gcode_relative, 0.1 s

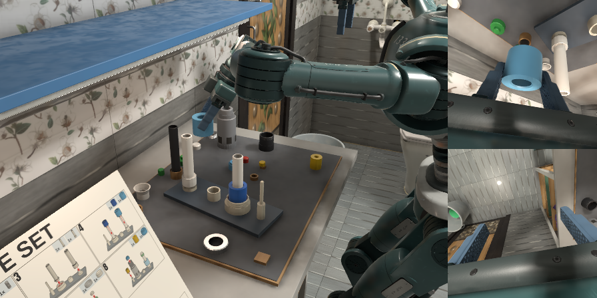R 309 -298 1191, 0 0 -100, 0 100 0, 110. L 546 190 1021, 46 27 -84, -51 86 0, 52. Base. Camera 67 1016 1427, 40 -79 -46, -89 -45 -1

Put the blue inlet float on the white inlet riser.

T2 G91 G1 X-2.3 Y13.6 Z10.7 A0.0 B0.1 C-1.9 S50.4
